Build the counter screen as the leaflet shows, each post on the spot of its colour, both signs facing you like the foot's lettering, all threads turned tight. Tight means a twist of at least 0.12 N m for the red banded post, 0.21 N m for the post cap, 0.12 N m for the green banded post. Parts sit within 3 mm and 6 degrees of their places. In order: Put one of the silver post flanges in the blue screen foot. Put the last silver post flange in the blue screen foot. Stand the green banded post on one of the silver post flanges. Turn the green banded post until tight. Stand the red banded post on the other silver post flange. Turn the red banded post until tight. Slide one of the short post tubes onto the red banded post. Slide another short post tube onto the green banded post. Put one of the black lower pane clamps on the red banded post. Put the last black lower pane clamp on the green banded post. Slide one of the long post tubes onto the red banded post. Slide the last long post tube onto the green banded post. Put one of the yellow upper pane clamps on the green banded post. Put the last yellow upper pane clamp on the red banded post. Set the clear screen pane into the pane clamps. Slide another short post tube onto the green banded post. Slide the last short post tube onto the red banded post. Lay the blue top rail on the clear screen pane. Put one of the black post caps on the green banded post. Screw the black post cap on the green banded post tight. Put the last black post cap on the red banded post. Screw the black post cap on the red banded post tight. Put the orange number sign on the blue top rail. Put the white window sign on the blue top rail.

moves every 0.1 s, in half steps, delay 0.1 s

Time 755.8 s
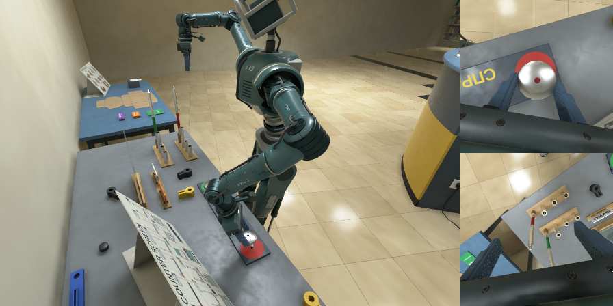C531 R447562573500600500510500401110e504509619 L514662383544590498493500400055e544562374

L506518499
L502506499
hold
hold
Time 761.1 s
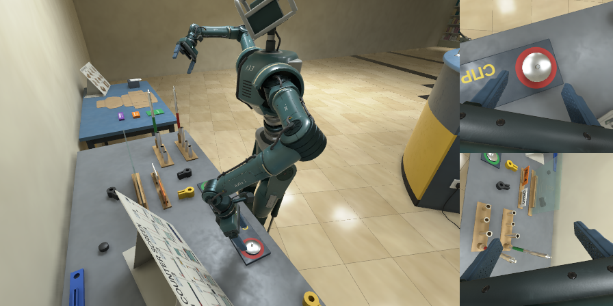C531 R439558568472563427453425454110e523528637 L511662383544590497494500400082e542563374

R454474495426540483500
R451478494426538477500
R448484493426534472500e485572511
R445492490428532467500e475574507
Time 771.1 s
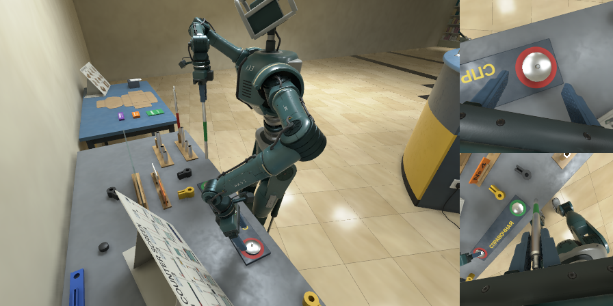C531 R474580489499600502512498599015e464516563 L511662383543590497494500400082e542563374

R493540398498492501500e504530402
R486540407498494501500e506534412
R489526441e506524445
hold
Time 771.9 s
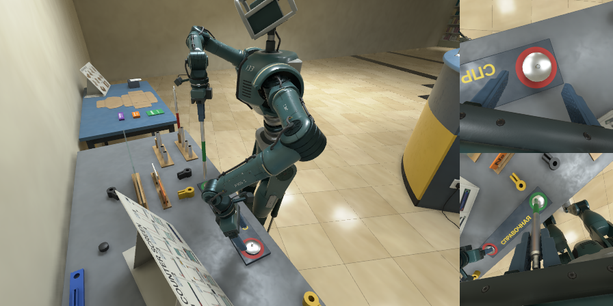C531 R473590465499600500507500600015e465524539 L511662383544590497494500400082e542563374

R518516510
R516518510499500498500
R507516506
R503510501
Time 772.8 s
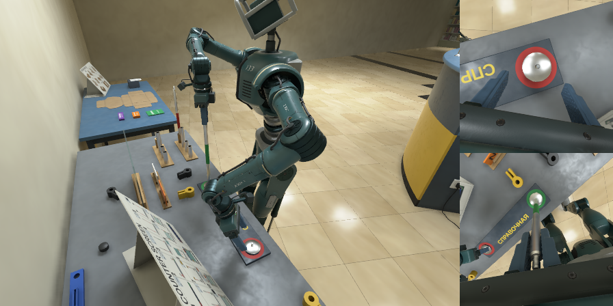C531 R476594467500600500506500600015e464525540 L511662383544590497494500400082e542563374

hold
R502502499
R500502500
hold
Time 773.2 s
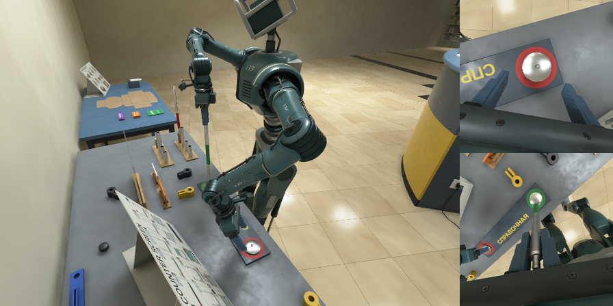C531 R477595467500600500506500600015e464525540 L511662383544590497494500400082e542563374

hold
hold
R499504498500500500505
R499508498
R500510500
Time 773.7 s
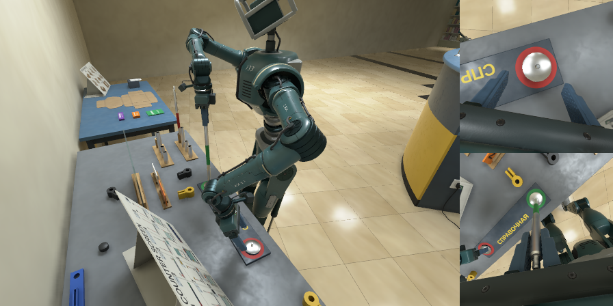C531 R477595466500600500506500600015e464526540 L511662383544590497494500400082e542563374

R500510500
R500510500
R500508500
R500504500
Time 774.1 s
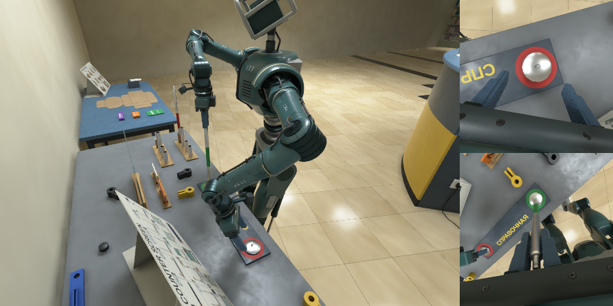C531 R477598467501600500506500600016e464527540 L511662383544590497494500400082e542563374

hold
hold
hold
R498504496502542499500e508486494
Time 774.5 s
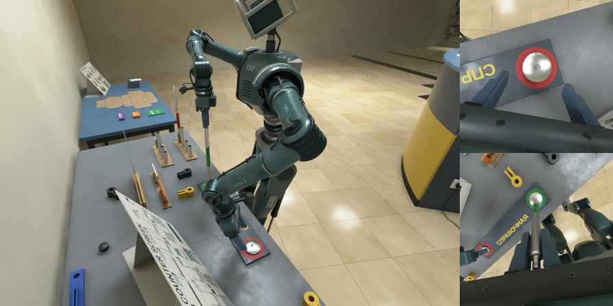C531 R477598467500600500506500600016e464527540 L511662383543590497494500400082e542563374

R498504495502586499500
R498504495502606499500e518472492
R498502495503608501500
R498502495503608501500e523470487
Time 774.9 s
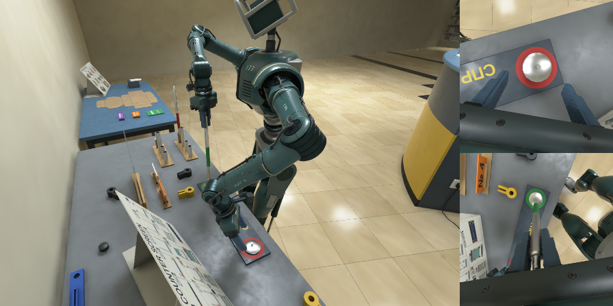C531 R477598467501600500561500579016e466523539 L511662383544590497493500400082e542563374

R498502495503608501500e526468486
R498502495504608498500
R499502494504608498500e528470485
R500502496502608499500e522478486
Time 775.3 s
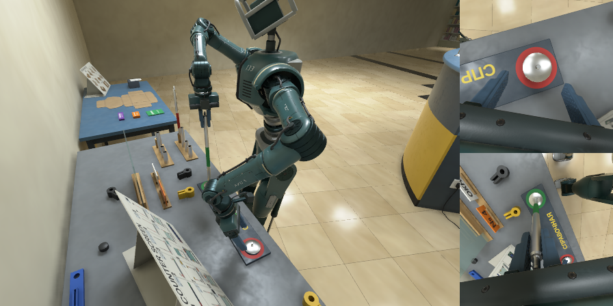C531 R476598467500600500599500513016e470517538 L511662383543590497494500400082e542563374

R500502496502608499500e509492491
R498502496502608499500e502502495
R498502496504608498500e500502496
R498502496502608499500e501502497
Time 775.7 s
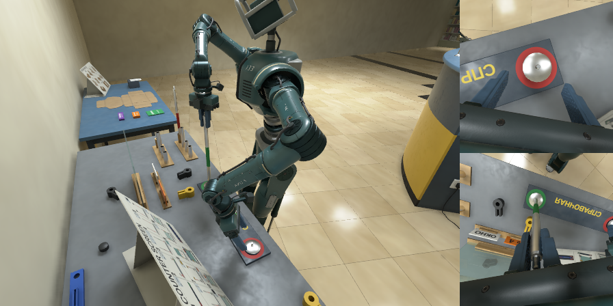C531 R476598467500600500579500439016e474513536 L511662383544590497494500400082e542563374

R498502496502608499500e497504499
R498502496502608499500e494508501
R498502496502600499500
R499502498499564498500
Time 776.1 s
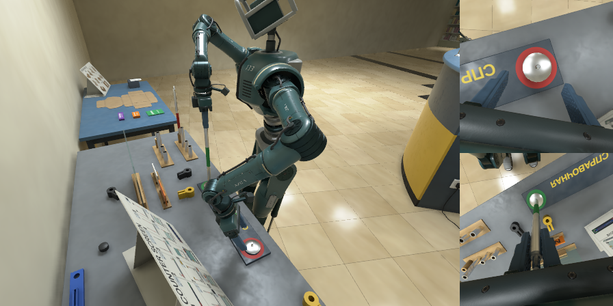C531 R476598467500600500513500401016e473513536 L511662383543590497494500400082e542563374

R499502498499526498514
hold
hold
hold
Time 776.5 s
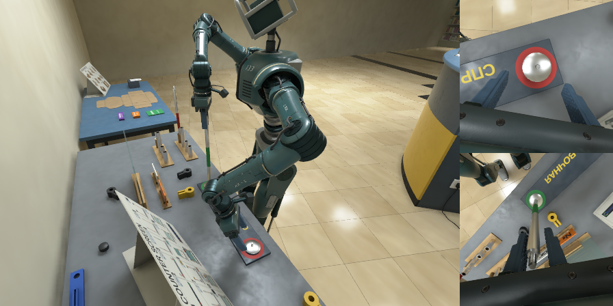C531 R476598467500600500494500400029e474512536 L511662383544590497494500400082e542563374

hold
R500500500
hold
hold
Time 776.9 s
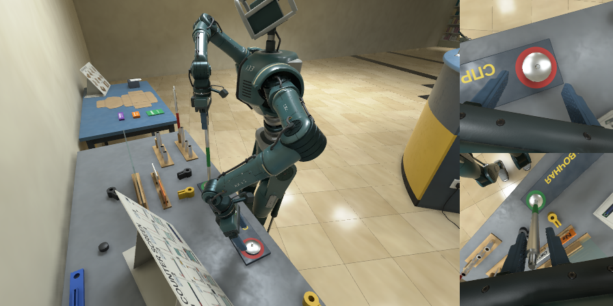C531 R476598467501600500494500400030e474513536 L511662383544590497494500400082e542563374

hold
R500500500500456500500
R500500500500414500500e477524508
R498502501498396501500
R498502501498396501500e476530511
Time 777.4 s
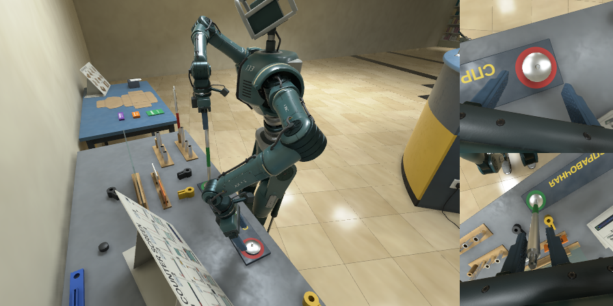C531 R476598467501600500524500403030e472515537 L511662383543590497494500400082e542563374

R500502500498396501500
R500500500500396500500e479528507
R501500502500394500500
R500500500499394498500e483528506
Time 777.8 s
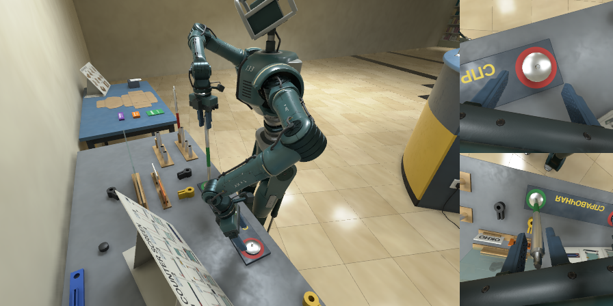C531 R476598467500600500585500447030e467522539 L511662383543590497494500400082e542563374

R500502500497396499500
R500500500498396501500e487524506
R499502503498394501500
R500502500499396498500e490522502
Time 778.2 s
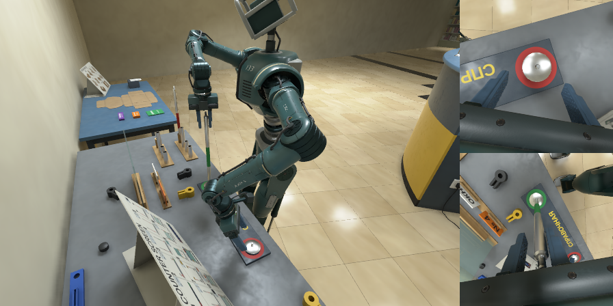C531 R476598467500600500598500522030e463528540 L511662383544590497494500400082e542563374

R500502500499396498500
R500500500498394501500
R500500500498394501500e492522501
R500500500500402500500
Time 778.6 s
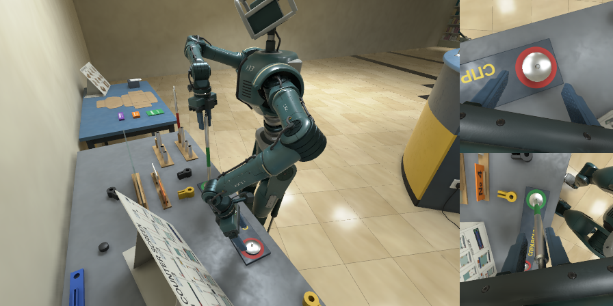C531 R476598467501600499554500584030e461534541 L511662383543590497494500400082e542563374

R500500500500438500500
hold
hold
hold
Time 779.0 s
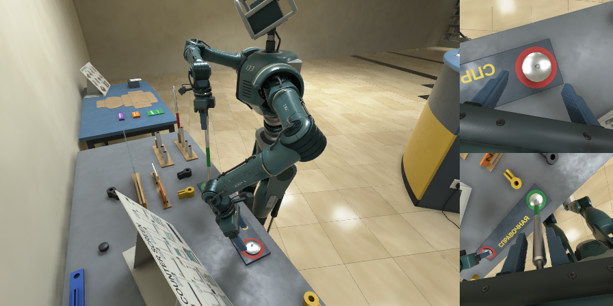C531 R476598467501600500510500600030e460536541 L511662383544590497494500400082e542563374

R500502500499460498500
R500502500499418498500e496516500
R500500500497402499500
R500498500497402499500e497510499
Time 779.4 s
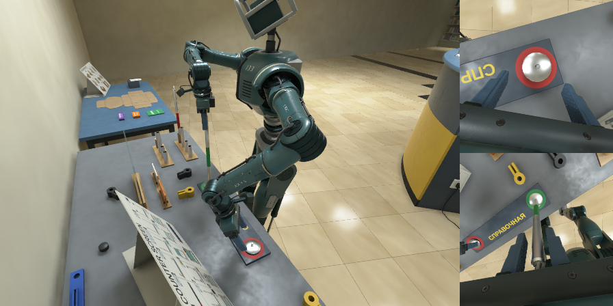C531 R476599467501600500481500598030e459538541 L511662383544590497494500400082e542563374

R500500500498400501500
R500500500498400501500
R500502500499400498500
R498502501499408498500e497512499
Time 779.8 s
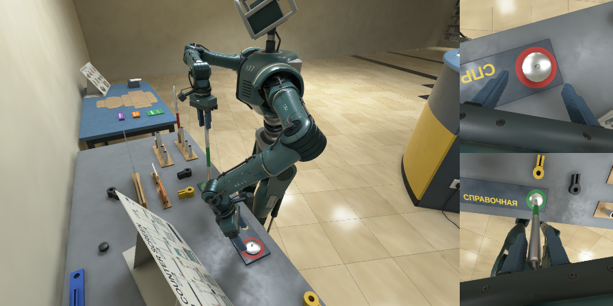C531 R476598467501600500420501560030e458542541 L511662383543590497494500400082e542563374

R500500500499442498500
R501500502500478500500
hold
R500500500
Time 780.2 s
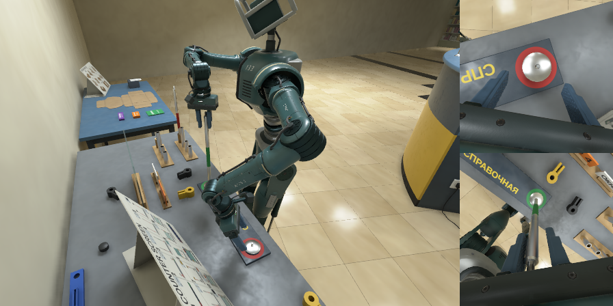C531 R476598467501600500402501520030e458543541 L511662383544590497494500400082e542563374

hold
R506496499498500501500
R512492501499500503495
hold
R503498501500500500495
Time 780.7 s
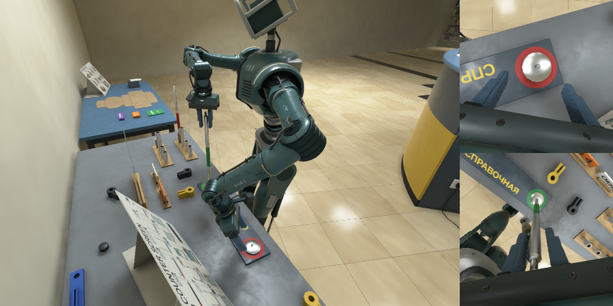C531 R477598467500600500402500520025e458543541 L511662383544590497494500400082e542563374

hold
R500500500500500500495
hold
R501500502500500500495
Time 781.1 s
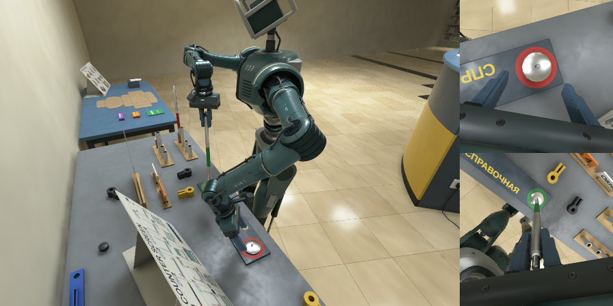C531 R478597467500600500402500520016e458542541 L511662383544590497494500400082e542563374

hold
R502500499500508500500
R502500499500544500500
R502500499500584500500e504488498
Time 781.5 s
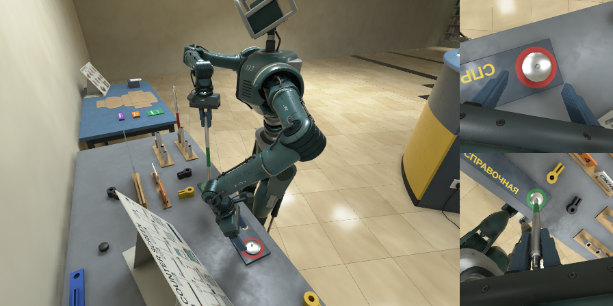C531 R478597467499600500403499522015e458542541 L511662383544590497494500400082e542563374

R501500497500604500500
R501500497500606500500e505480498
R503500497501606502500
R503500497501606502500
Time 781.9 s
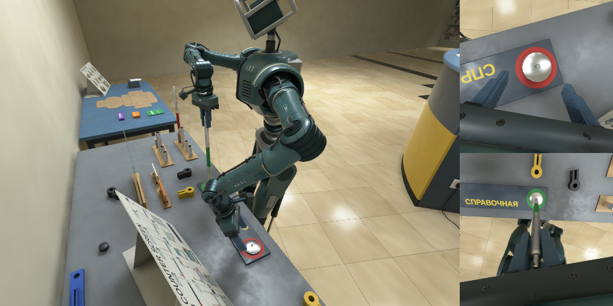C531 R478597467500600500439500579015e459539541 L511662383543590497494500400082e542563374

R500498496503608501500e509478496
R500498496503608501500
R500498496503608501500
R500498496503606501500e512472492
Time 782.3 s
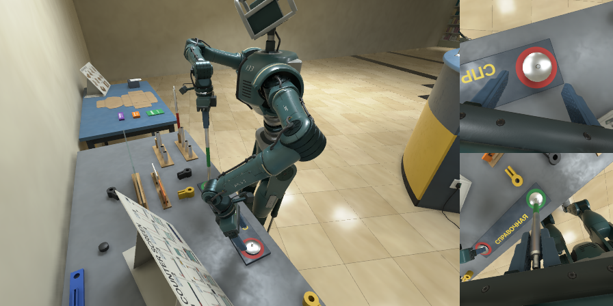C531 R478598467500600500513500599015e460535541 L511662383544590497493500400082e542563374

R499498494503606501500
R499498494503608501500
R498498495504608500500e514474492
R498498495504606498500
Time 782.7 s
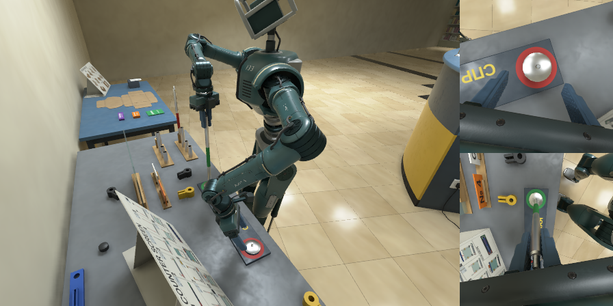C531 R477598467500600499580501560015e462531540 L511662383543590497494500400082e542563374

R498498496502606499500e516472493
R500498496502608499500
R498496496502608499500
R498496496502608499500e517470494
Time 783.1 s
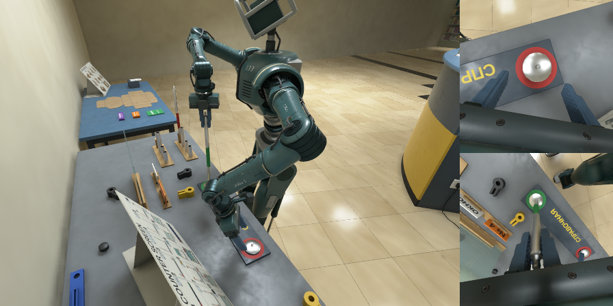C531 R477598467500600500599500486015e465525539 L511662383544590497494500400082e543563374

R498496496502608499500
R499496498500608500500e524466494
R499496498500606500500
R498496496500606500500e527466492
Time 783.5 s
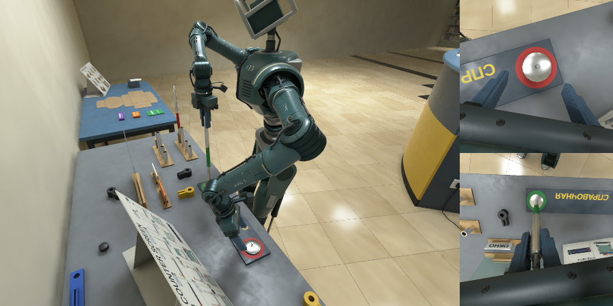C531 R477598467500600500560500420015e469518538 L511662383544590497494500400082e542563374

R499494498500608500500
R501494497500608500500e520478495
R501494497500608500500e506492499
R501494497502606499500
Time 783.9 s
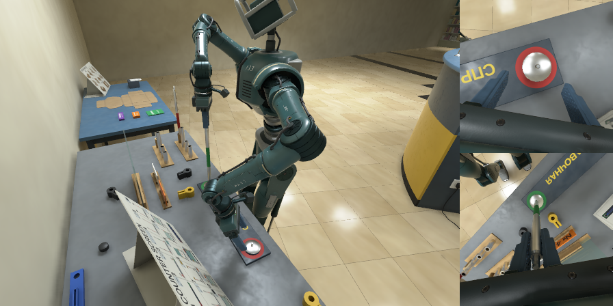C531 R477598467500600500485500401015e474513537 L511662383544590497494500400082e542563374

R502494499502606499500
R504494498502600499500
R504494498502564499500
R504494498502524499514
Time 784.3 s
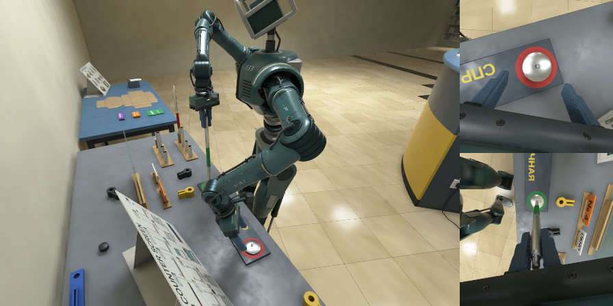C531 R477598467500600499420499440015e477509536 L511662383544590497494500400082e542563374

hold
hold
hold
R498502501500492500500
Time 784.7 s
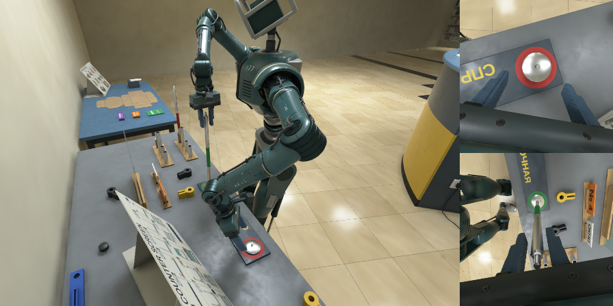C531 R477597467500600499414500449029e478508535 L511662383543590497494500400082e542563374

R498502501500456500500
R498500501500416500500
R496500502500396500500e468532512
R496502500498394501500
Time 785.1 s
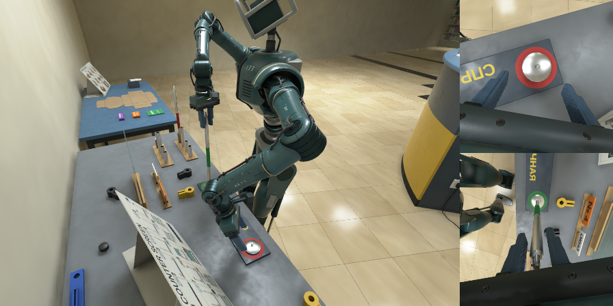C531 R477598467500600500435500424029e475511536 L511662383544590497494500400082e542563374

R497502499498392501500
R500500500500392500500e475532507
R499500498500392500500
R499502498500392500500e482528504
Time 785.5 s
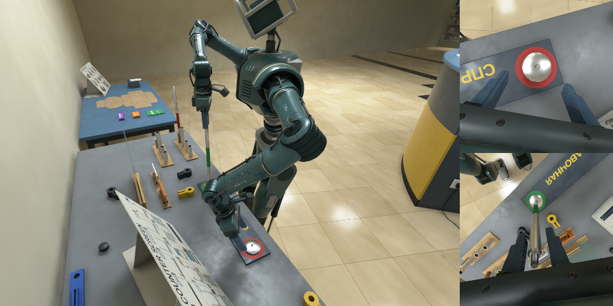C531 R477598467500600500508500400029e469519539 L511662383544590497494500400082e542563374

R499502498500392500500
R499500498500394500500
R500500500499392498500e484530503
R500500500499392498500
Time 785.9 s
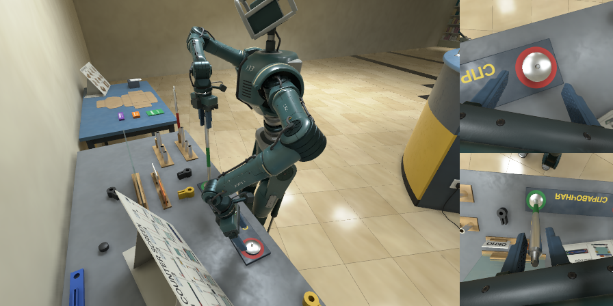C531 R477598466500600500577500436029e465525539 L511662383544590497494500400082e542563374

R502500499498392501500e489524500
R502502499498392501500
R502502499500392500500e491522500
R502502499499394498500
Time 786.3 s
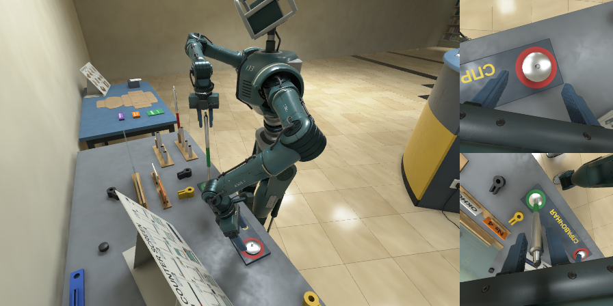C531 R477598466500600500599500510029e462531540 L511662383543590497494500400082e542563374

R502500499499392498500e494520501
R501500502500392500500
R501500502498392501500
R503500501499392498500e495514502
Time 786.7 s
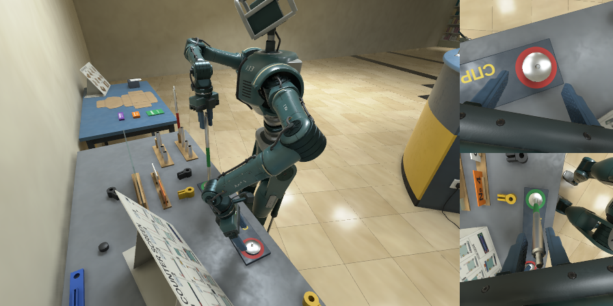C531 R477598466500600500562500578029e460536540 L511662383544590497494500400082e542563374

R501500502499392498500
R501502502500400500500
R501502502498438501500
R502500499500476500500
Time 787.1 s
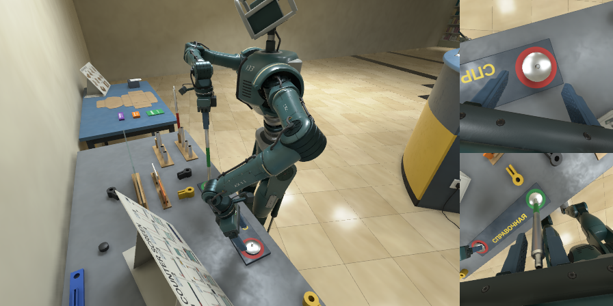C531 R478598466500600500490500599029e459540540 L511662383543590497494500400082e542563374

R500500500500496500500
hold
hold
hold
R501500502500500500495
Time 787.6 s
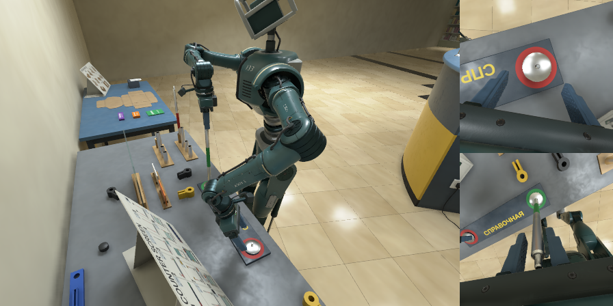C531 R478598466500600500479500598029e459541540 L511662383544590497494500400082e542563374

hold
R500500500499500498495
R500500500499500498495
R498500501500500500495
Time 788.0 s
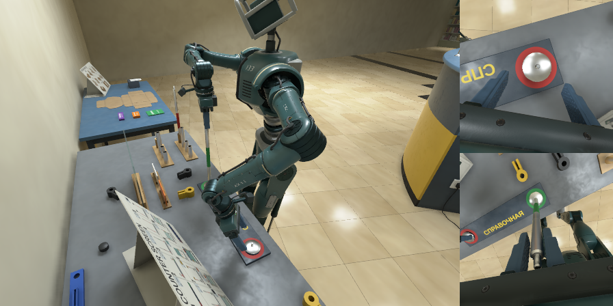C531 R478598467500600500479500598019e459541540 L511662383544590497494500400082e542563374

R500500500500500500495
R500500500500500500495
hold
R499500498500506500500
R499500498501544502495e504488498
